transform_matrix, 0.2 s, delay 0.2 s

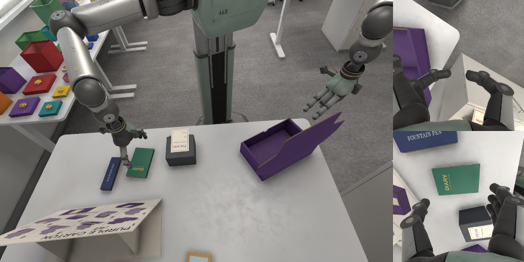R 367 -549 915, 1 0 -100, -88 48 -1, 118, tips 0 -69 145, 23 67 146, 0 67 146, -23 67 146. L 504 232 947, 0 0 -100, -11 99 0, 26, tips 0 22 129, 23 -102 129, 0 -21 130, -23 -102 129. Base. Camera 844 -374 1566, -57 11 -81, 33 94 -11
right matrix: -0.479 -0.878 0.015 0.367 -0.878 0.479 -0.001 -0.549 -0.006 -0.014 -1.000 0.915; gripper: 0.118; thumb: 0.000 -0.069 0.145; index: 0.023 0.067 0.146; middle: 0.000 0.067 0.146; ring: -0.023 0.067 0.146
left matrix: -0.993 -0.114 0.003 0.504 -0.114 0.993 -0.001 0.232 -0.003 -0.001 -1.000 0.947; gripper: 0.026; thumb: 0.000 0.022 0.129; index: 0.023 -0.102 0.129; middle: 0.000 -0.021 0.130; ring: -0.023 -0.102 0.129
base: 0.000 0.000 0.000

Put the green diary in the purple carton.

right matrix: -0.471 -0.882 0.011 0.367 -0.882 0.471 0.000 -0.554 -0.006 -0.010 -1.000 0.884; gripper: 0.126; thumb: 0.000 -0.083 0.141; index: 0.023 0.082 0.142; middle: 0.000 0.082 0.142; ring: -0.023 0.082 0.142
left matrix: -0.993 -0.114 0.003 0.504 -0.114 0.993 -0.003 0.232 -0.003 -0.003 -1.000 0.947; gripper: 0.027; index: 0.023 -0.102 0.130; ring: -0.023 -0.102 0.130
